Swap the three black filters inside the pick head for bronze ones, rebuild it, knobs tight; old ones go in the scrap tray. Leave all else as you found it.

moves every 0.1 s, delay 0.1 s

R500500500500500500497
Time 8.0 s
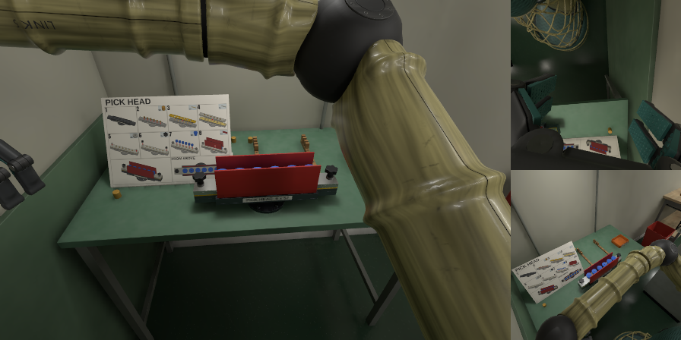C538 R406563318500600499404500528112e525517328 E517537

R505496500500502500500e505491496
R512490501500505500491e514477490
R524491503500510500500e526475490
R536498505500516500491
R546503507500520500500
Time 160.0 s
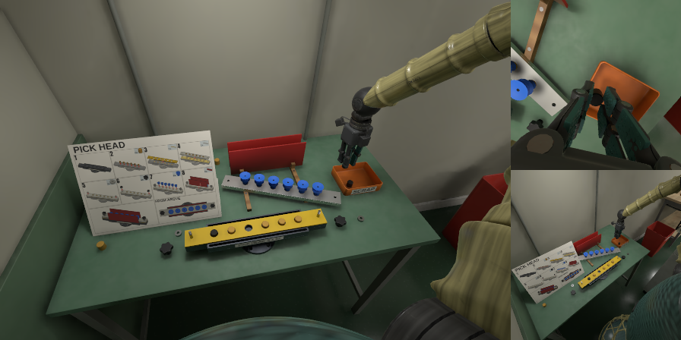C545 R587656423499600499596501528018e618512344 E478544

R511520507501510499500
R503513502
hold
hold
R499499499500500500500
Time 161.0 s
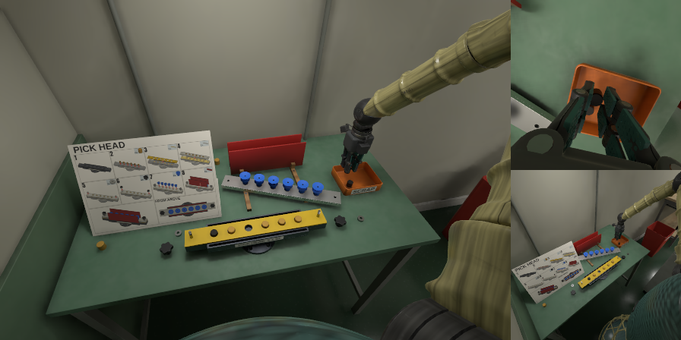C545 R589668424500600500598500519018e615518351 E478544

R499517499e498510508
R500512499e499508506
R500506500e500505503
R499503499500500500514e499503502
hold
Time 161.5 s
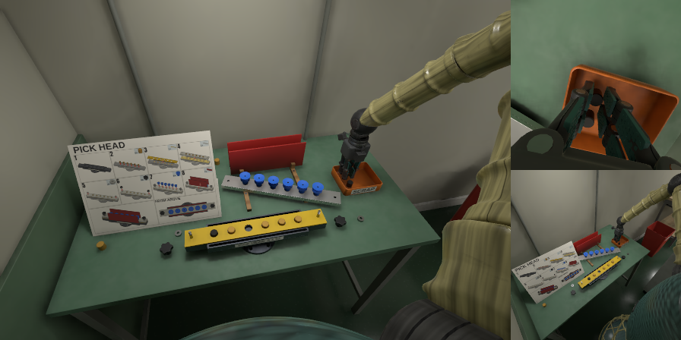C545 R589674424500600500598500519018e614522353 E478544

hold
hold
hold
hold
hold
R500484500
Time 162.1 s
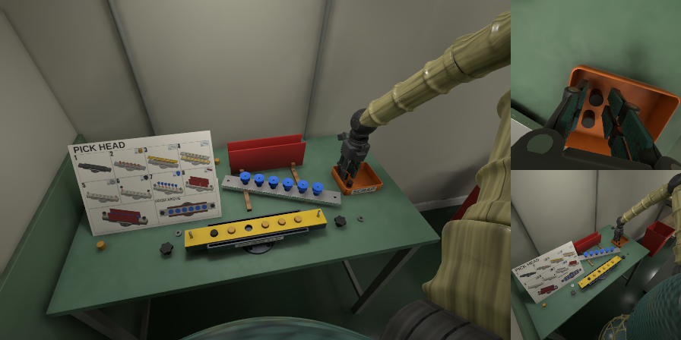C545 R589674424500600500598500519032e614522354 E478544

R499467500
R496458499
R490457499e498476485
R478459502e488475490
R466465505e481478497
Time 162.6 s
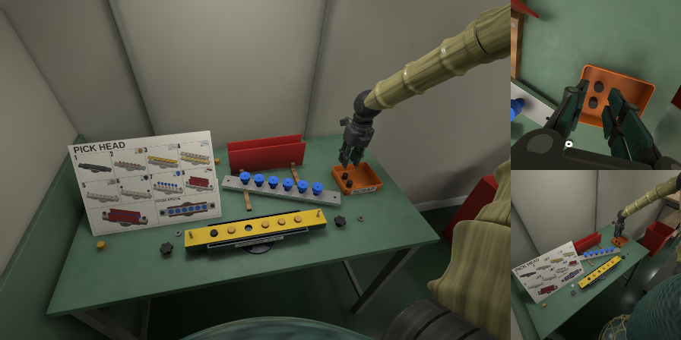C545 R584654425499600500598501519032e613510346 E478544

R455476506e473484506
R447485506e467489512
R442490506e464493515
R442492507e463494515
R442493507e463496514
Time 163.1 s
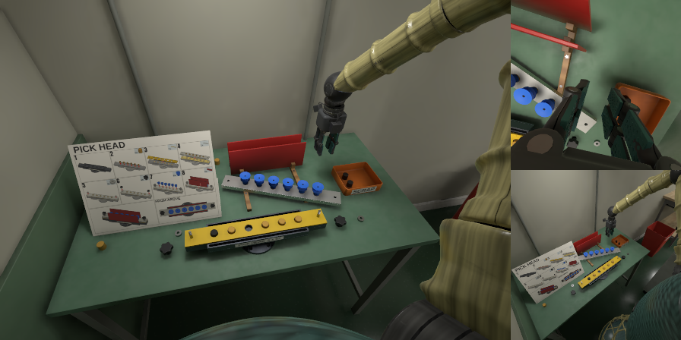C545 R556645428500600499598500519032e595503351 E478544

R442493506e463497513
R442492506e463498512
R442492507500500501503e463499511
R443493507
R443493507
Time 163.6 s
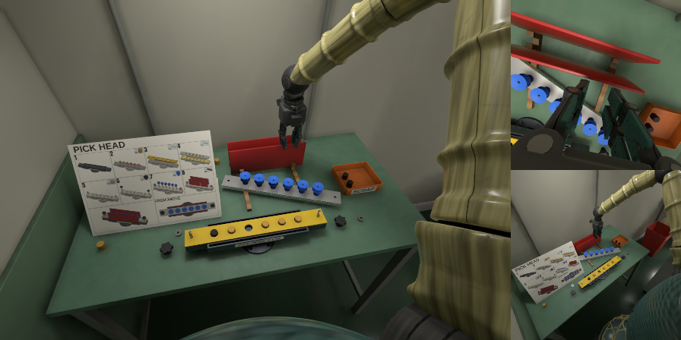C545 R524641432500600499598500519035e573502358 E478544

R443493506e472507511
R442493507e474510512
R443493507e469508510
R443493506
R442493506e466510508
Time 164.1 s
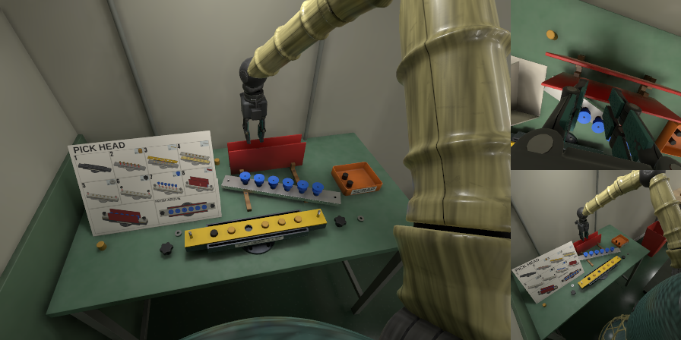C545 R492638436500600499598500519035e555507364 E478544

R442493507e472516510
R444494507e470516509
R445497507
R449507506
R457520504501500500500
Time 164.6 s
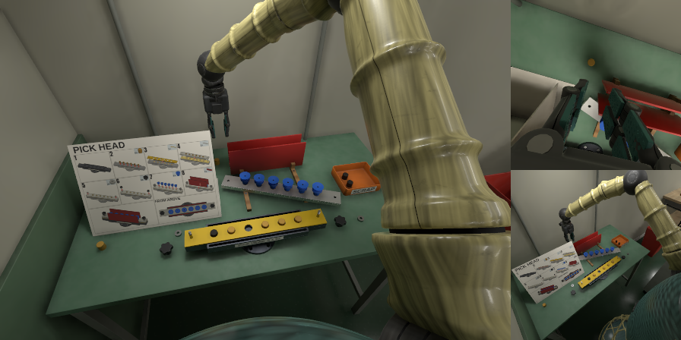C545 R462637440500600499598500519035e535516369 E478544

R474532503
R489539502
R498542500
R501540500e491520507
R505536505504500499500
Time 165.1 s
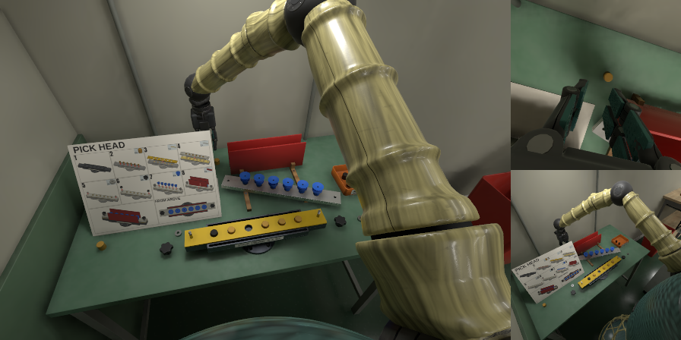C545 R454657440500600499598500519035e525529373 E478544

R508531511507500496500
R510524513507500495500
R509518512506500496500
R506509507504500498500
R502502502502500499500
